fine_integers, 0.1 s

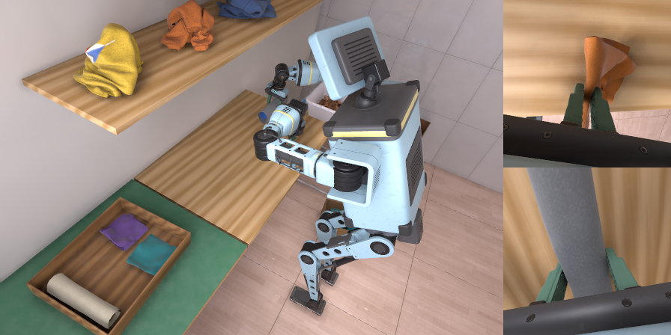R 604 -338 98, 7 0 -100, 100 0 7, 50. L 393 -133 88, -2 -8 -100, -23 -97 9, 11. Base. Camera -7 1126 1149, 31 -65 -69, -85 -51 10
60402,-33765,9771,21855,21864,755,4981,39290,-13341,8786,30356,-3472,-92,1137,0,0,0

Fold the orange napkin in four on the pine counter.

60025,-33790,11236,21877,21884,728,4415,39339,-13491,10269,30540,-3491,-128,625,5,8,0
